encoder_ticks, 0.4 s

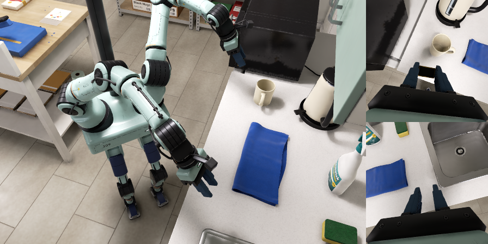R joints -58 54 -60 59 41 58 146, 545 107 176, 42 34 -85, 62 -78 0, 30. L joints -11 -53 -30 126 117 -68 44, 94 509 180, 28 42 -86, 83 -55 0, 39. Torso joints 325. Camera 880 -133 971, -58 27 -77, 43 90 -1
1393,2662,1369,2722,2520,2702,3705,30,1918,1443,1701,3486,3376,1269,2548,39,325

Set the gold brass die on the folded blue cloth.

1394,2663,1369,2724,2520,2701,3704,30,1937,1492,1883,3521,3477,1215,2654,29,325
